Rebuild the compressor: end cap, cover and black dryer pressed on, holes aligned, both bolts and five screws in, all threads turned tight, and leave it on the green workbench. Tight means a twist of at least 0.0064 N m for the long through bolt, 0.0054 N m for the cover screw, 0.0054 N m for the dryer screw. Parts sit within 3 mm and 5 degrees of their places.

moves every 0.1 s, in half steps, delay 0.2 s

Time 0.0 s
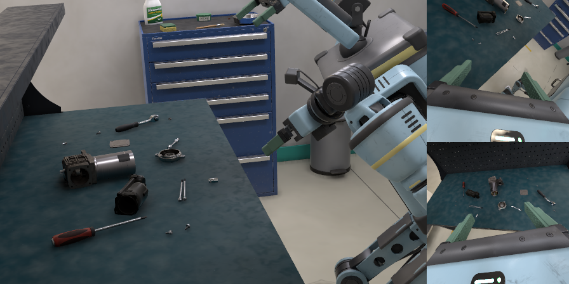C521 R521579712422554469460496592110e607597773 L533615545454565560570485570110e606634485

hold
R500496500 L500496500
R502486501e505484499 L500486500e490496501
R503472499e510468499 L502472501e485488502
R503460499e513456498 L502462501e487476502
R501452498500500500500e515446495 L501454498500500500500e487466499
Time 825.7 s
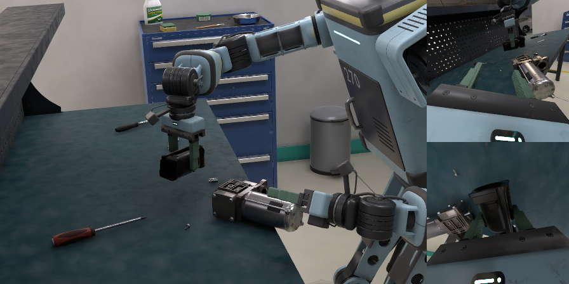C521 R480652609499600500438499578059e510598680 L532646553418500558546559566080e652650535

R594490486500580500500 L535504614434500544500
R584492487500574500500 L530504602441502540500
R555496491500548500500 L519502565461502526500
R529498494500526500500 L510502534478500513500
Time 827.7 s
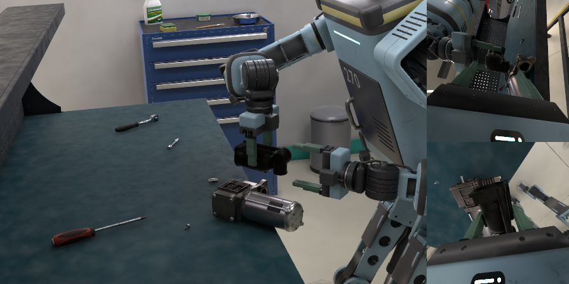C521 R523648601500600500557500582059e514611675 L544647591418500557500600500085e662643538

R500498500
hold
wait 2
Le496500484
Le486498454
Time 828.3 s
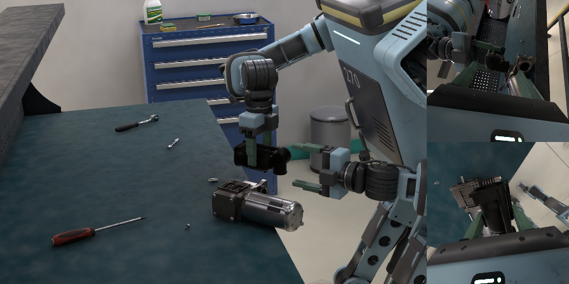C521 R523648601500600500557500582059e514611675 L544647591418500557500600500085e662643538

Le477496437
Le476496439
Le478496452
Le482498464
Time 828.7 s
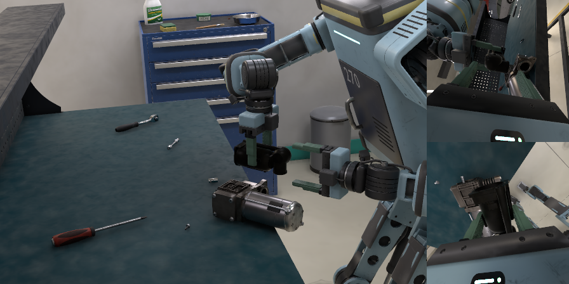C521 R523648601500600500557500582059e514611675 L544647591418500557500600500085e658643526

Le486498473
Le488498481
L498500499e490498485
Le493500491
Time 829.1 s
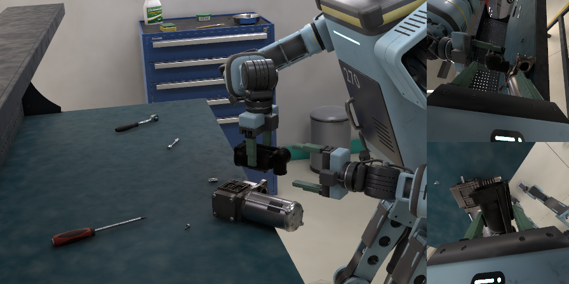C521 R523648601500600501557500582059e514611675 L544647591418500557500600500085e655642520

L490500508500498500500e495510513
L480498518503494502500e493522540
L473498521e491526550
L474498517502498501500e491524546
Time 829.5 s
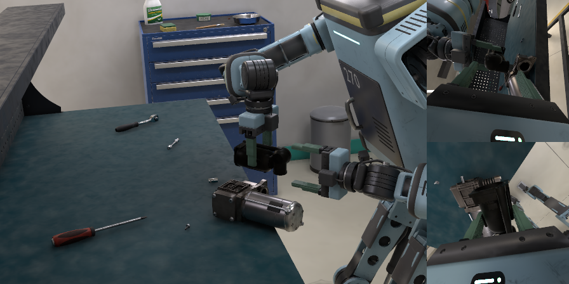C521 R523648601500600501557500582059e514611675 L542646592417499556499600500085e653644523

L476498513e490522540
L477500514e487520537
L477498514
L477498514
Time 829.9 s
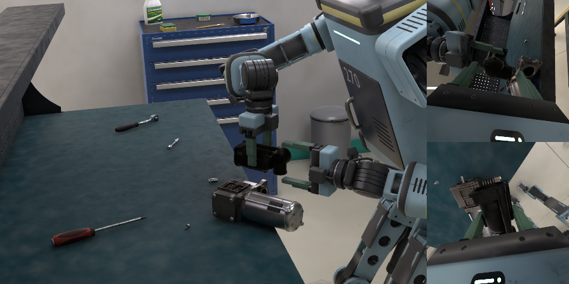C521 R523648601500600500557500582059e514611675 L537646596416498555498600502085e651648530

L484500511
hold
hold
hold
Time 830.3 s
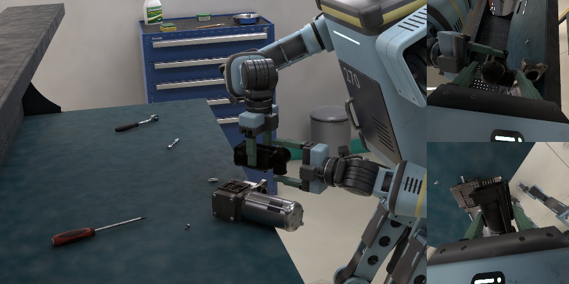C521 R523648601500600500557500582059e514611675 L533646599416497555498600502085e649652538

hold
L501500498500500500460
L501502498502500501460
L500502500502500501460
L498500499500500500460
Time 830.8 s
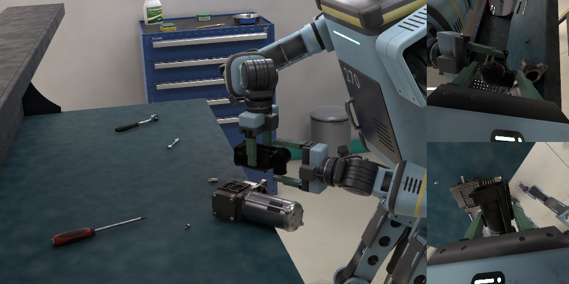C521 R523648601500600500557500582059e514611675 L533646599416497555498600502072e648652536

L500502500498500499490
L500502500498500499490
L500502500500500500490
hold
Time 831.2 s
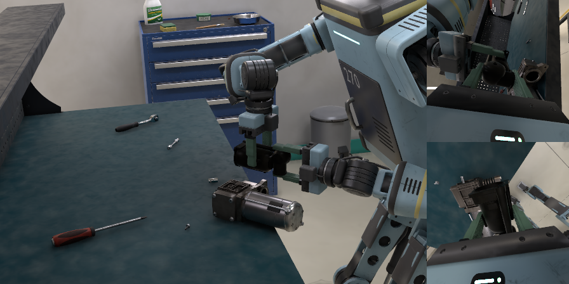C521 R523648601500600500557500582059e514611675 L533646599416497555498600502059e648652536

hold
hold
R500498500498500499519e496490502
R500500500e495484504
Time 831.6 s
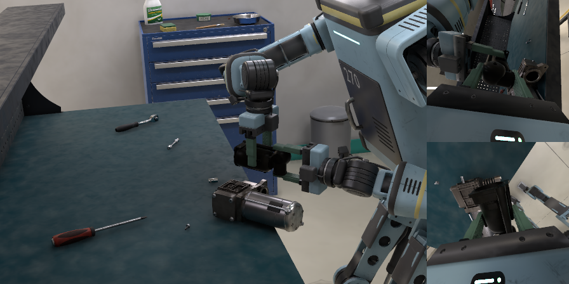C521 R523648601499600501557500582059e514611675 L533646599416496555498600503059e648652536

R500500500500500500500
R499500502
R499492502e495488501
R500480500e490474501
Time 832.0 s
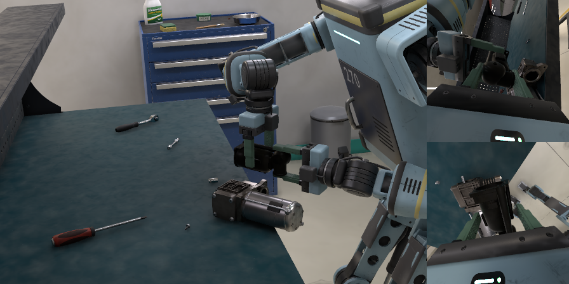C521 R523648601499600500557500582078e513609675 L533646599416497555498600502060e648651536

R500470500e487460499 L504504498
R500464500e484452500 L508514495
R500466500e487456499 L510524492
R500472500e491466499 L511526493
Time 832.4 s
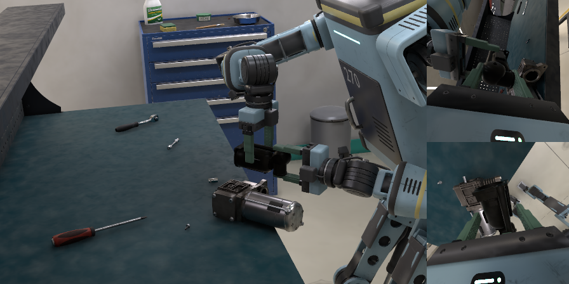C521 R523644601499600500557500582078e511603675 L533647599416497555498600502060e648651535

R500484500 L508516495
hold
L500500500
hold
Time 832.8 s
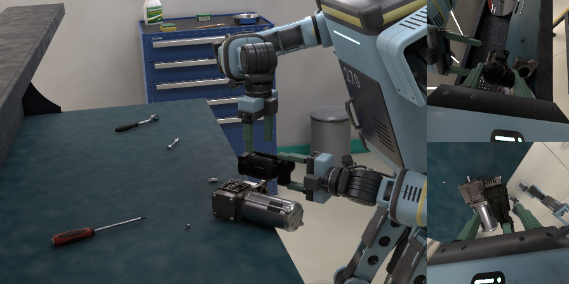C521 R523638601499600500557500582078e509596675 L535652597416497555498600503060e646650526

L505500496
L534500478
L565504462
L576518466498504499500
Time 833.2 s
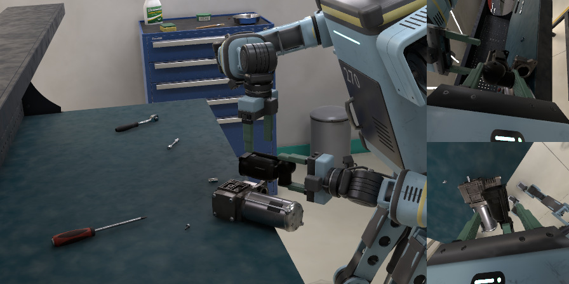C521 R523638602500600500557500582078e509596675 L538652595416497555498600502060e647647521

R496504502497500501460 L570528481498506496500
R473530519485500510460 L542520492
R448556536470500519460 L513508498498502499500
R438566545463500522460
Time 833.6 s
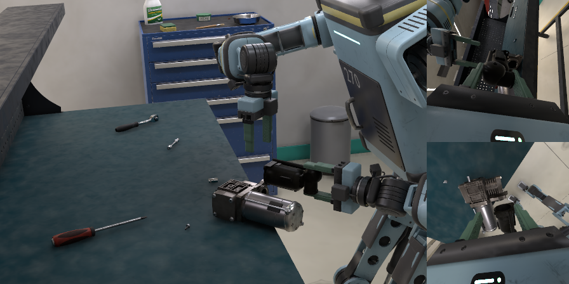C521 R521641603496600495557506582055e510598680 L552656589418499557500600502060e648636504

R440566541465500523460
R453564532472500520500
R465562523477498514500 L500498500
R479560515485498510500
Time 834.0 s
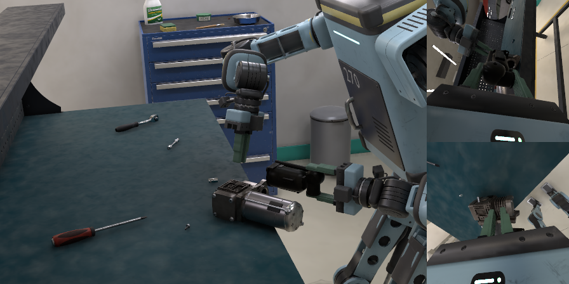C521 R508655612479594471554535576000e517608704 L552656590418500558500600501060e648635504

R490558508492500505500e519524518
R500556500e512520503
R502552497e511522497
R503532499
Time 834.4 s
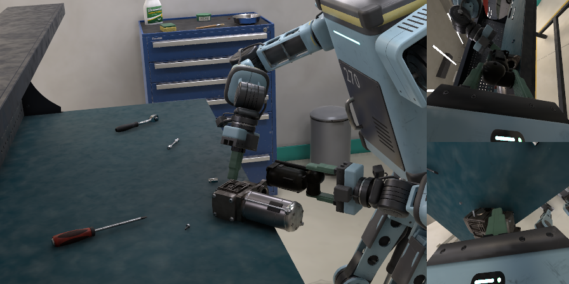C521 R505668614475590465552543574000e523614710 L552656590418500558500600501060e648636504

R502510501
hold
L500500500
hold
hold
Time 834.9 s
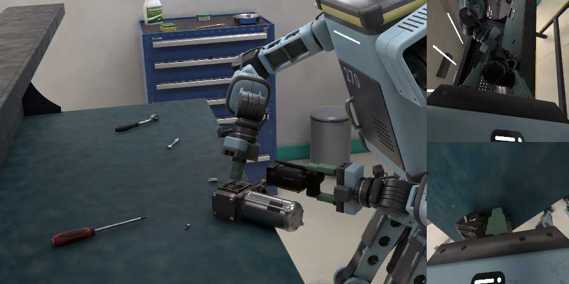C521 R505672614475590465552543574000e524616709 L552656590418500558500600501060e648636504

R501500498
R505500496
R508500495
R509500493
R508500495
R508500495499500502500
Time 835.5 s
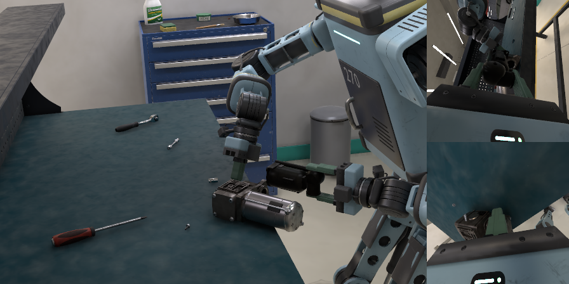C521 R507672613475590465552543574000e523616708 L552656590418500558500600501060e648636504

R500500500500500500500 L500500500
hold
hold
hold
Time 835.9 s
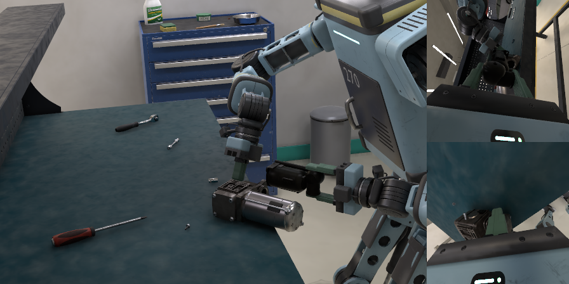C521 R507672613475590465552543574000e523617708 L552656590418500558501600501060e648636504

hold
hold
L499518497
L499536495500498500500
L498542492
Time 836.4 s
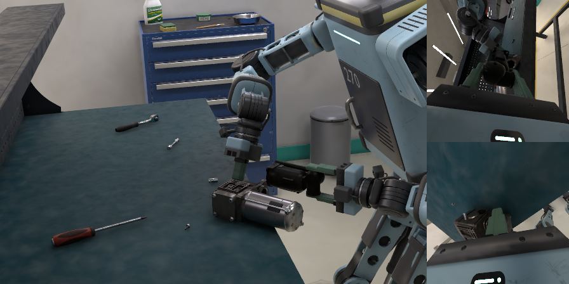C521 R507672613475590465552543574000e523616708 L552657590418500558500600501060e648636504

L497542493497498501500
L491538492
L485530494
L489516496
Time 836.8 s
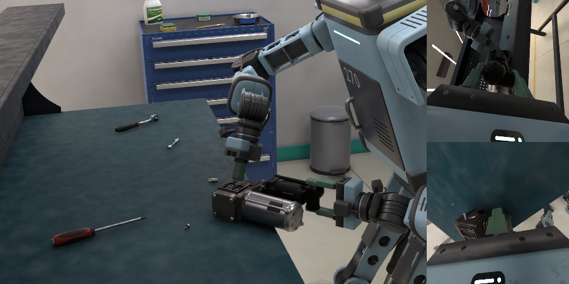C521 R507672613475590465552543574000e523616708 L551667588417500556500600500060e643637503

hold
hold
hold
hold
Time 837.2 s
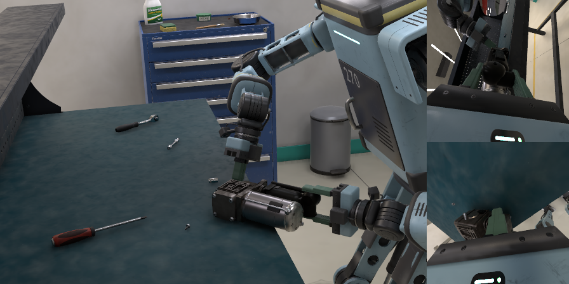C521 R507672613475590465552543574000e523616708 L550669587418501557500600499060e641638503

hold
L497498501502500501500
L493498503
L492500505
L492500505
L492500505
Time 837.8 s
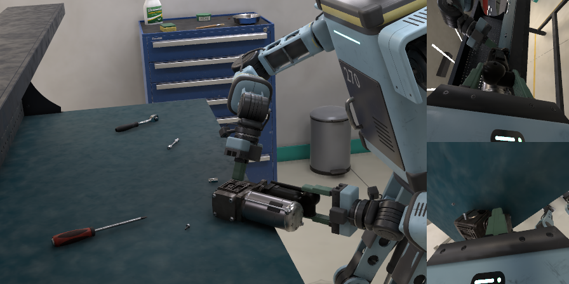C521 R507672613475590465552543574000e523616708 L549669588417500557500600500060e640639503

L492498505
L492498505
L492498505
L493500503
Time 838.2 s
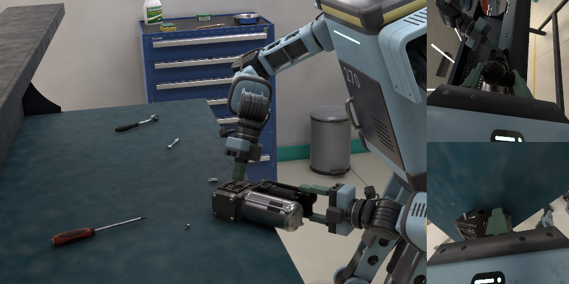C521 R507672613475590465552543574000e523616708 L547669589417500556500600500060e640640505

R500500500 L500500500
hold
hold
hold
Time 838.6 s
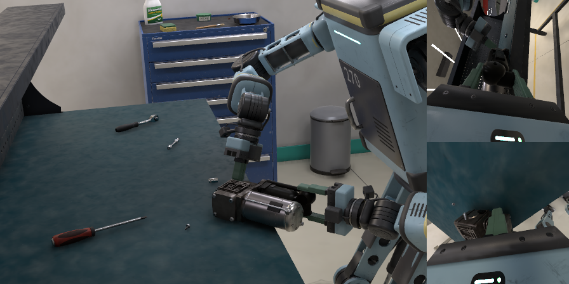C521 R507672613475590465552543574000e523616708 L547669589418500557500600500060e640640505

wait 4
L497500501
L496500502
L493500503
hold
hold
L495500504
hold
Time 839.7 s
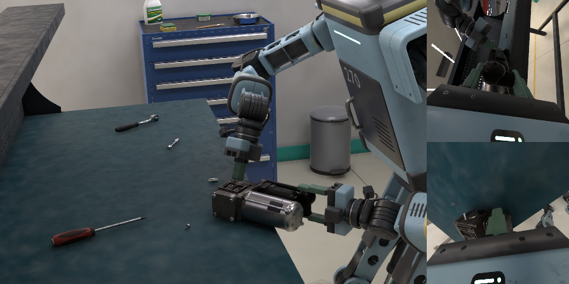C521 R507672613475590465552543574000e523616708 L547669589418500557500600500059e639640505

L495500501
hold
L493498503
hold
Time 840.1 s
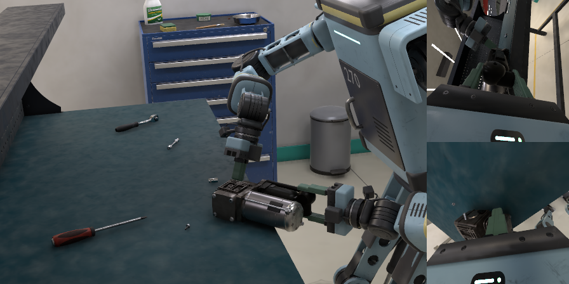C521 R507672613475590465552543574000e523616708 L547669589418500557500600500059e639640504

L495498504
L497498505
L497500505
L496502507
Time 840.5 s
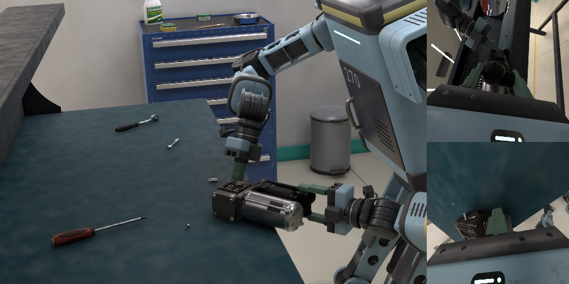C521 R507672613475590465552543574000e523616708 L547669589417500556500600500060e640640505

L495502504
L495502504
L495504501
hold
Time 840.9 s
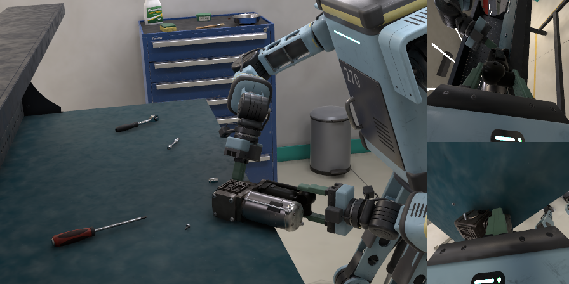C521 R507672613475590465552543574000e523616708 L547669589417499556499600500059e639641505

L493500500
L498498499
L498500499
L496500502
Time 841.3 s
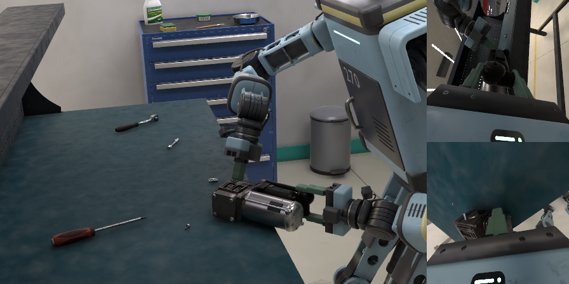C521 R507672613475590465552543574000e523616708 L546670590418500557500600500060e638641505

L492500505
L492500505502500501500
L490498506
hold
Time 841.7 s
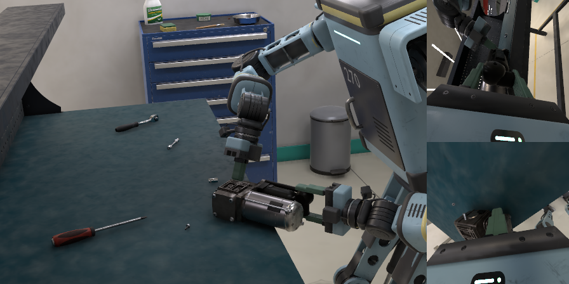C521 R507672613475590465552543574000e523616708 L546670590418499557499600501060e638642505

hold
L490498506501500503500
L491498504
L491496504
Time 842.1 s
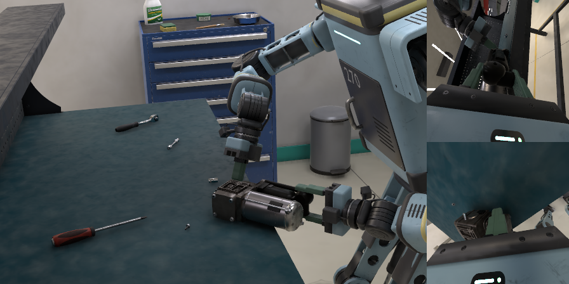C521 R507672613475590465552543574000e523616708 L546670590417499556499600501060e638642506

R499500502 L499500502500500500500
hold
hold
L497500501
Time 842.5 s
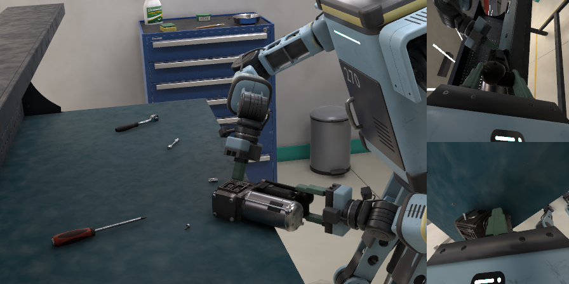C521 R507672613475590465552543574000e524616709 L546670590417498556499600501059e638642506

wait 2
L493500503
L492500505
L490500506
R498502499 L489500507
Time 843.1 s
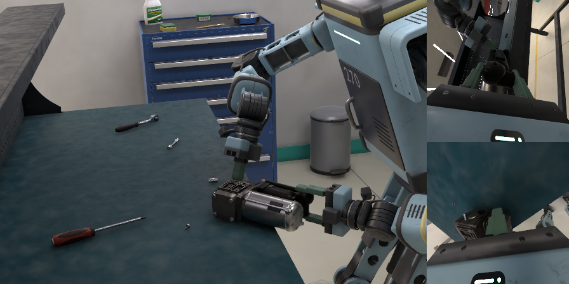C521 R507672613475590465552543574000e524616709 L546670590417498556499600501059e638642506

L487500506
hold
hold
hold
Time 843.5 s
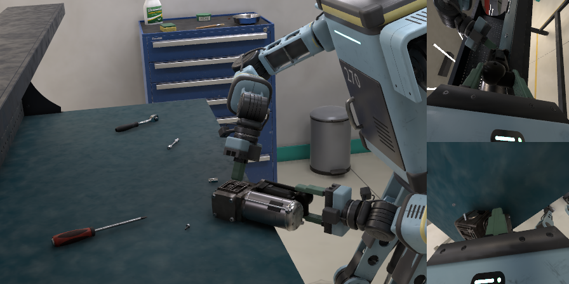C521 R506672613475590465552543574000e523616709 L546670590417498556498600501059e638642506

L487500506
L486500508
L486498508
L484500507
hold
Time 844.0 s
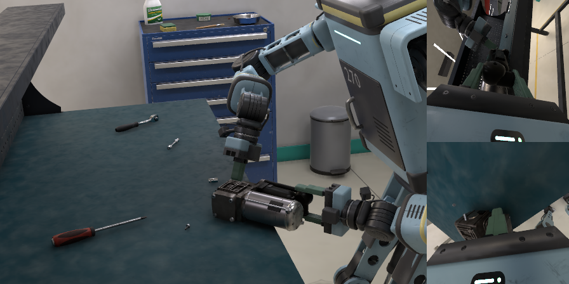C521 R506672613475590465552543574000e523616708 L546670591417498556498600501060e638643507

hold
L483500506
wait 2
L496500500
hold
L499500497
L503500495
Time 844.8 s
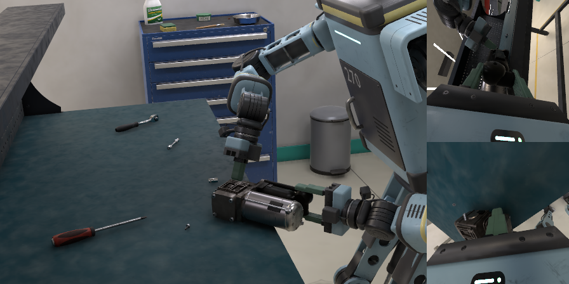C521 R506672613475590465552543574000e523616708 L546670591417498556498600501059e638642506

hold
L505500496
hold
hold
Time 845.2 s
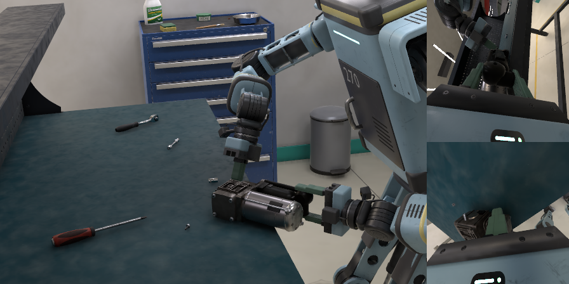C521 R506672613475590465552543574000e523616708 L546670591418498557499600501059e638642506

L500500500500500500500
hold
hold
hold
L501500498500500500516
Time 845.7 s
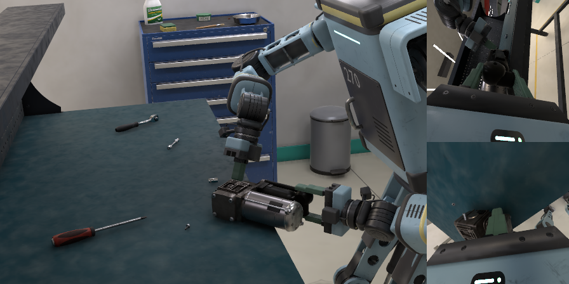C521 R507672613475590465552543574000e523616708 L546670590418498557499600501059e638642505

hold
hold
hold
hold
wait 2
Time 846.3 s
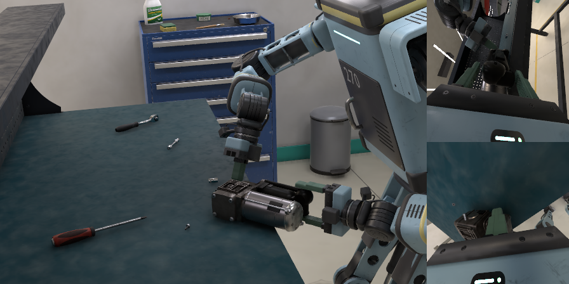C521 R506672613475590465552543574000e523616708 L546670590418498557499600501075e638642505

hold
R492472505 L525500485
R488444509502498501540 L549500469500498500500
R489426507504490505500 L556498461501498498500
R490428508508476507500e479448504 L547496460505500496460
R487454511518452513500 L526490453515500490460
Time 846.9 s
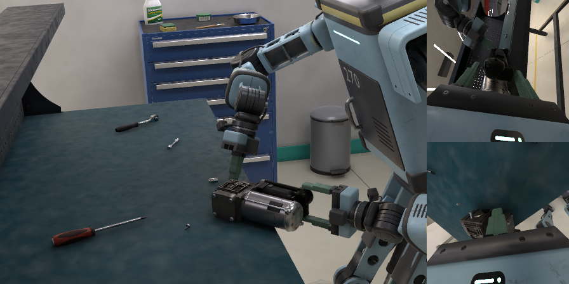C521 R505666614475590465551543574002e522613709 L551670587417498556499600501075e640638502

R483484513525432520500 L507484441525500485460
R481498512527422521500 L482474429538500476465
R480500514525420520500 L462466419550500467500
R482500515525418520500e488460497 L447460413558500462500
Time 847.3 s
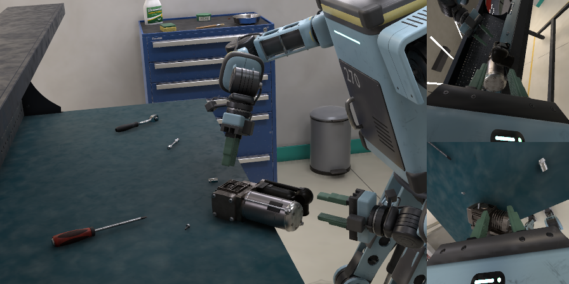C521 R502656616478592469511534593040e518601710 L557667574417499556509598515031e638624488

R482498515525418520500e489460496 L442456410561500460500
R482498515525418517500e491466495 L440456409564500459500
R483498513521420515500e493470496 L442458410563500461500
R483500513520424514500 L443460412560498461500
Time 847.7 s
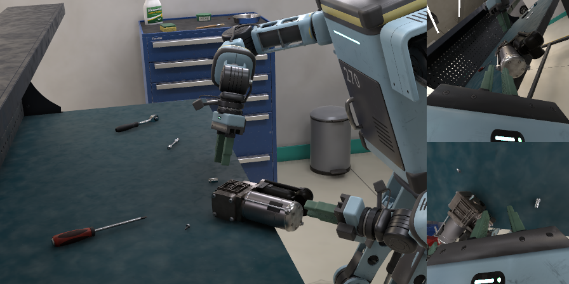C521 R498656620482595474450514585040e515593709 L545658555418500557537576553018e627607476

R485500514520426514500 L445462416558500462500
R485498514519426511500 L448464420557500464500
R486498512517428510500 L449464421555500463500
R484498511515428509500 L457468432547500468500
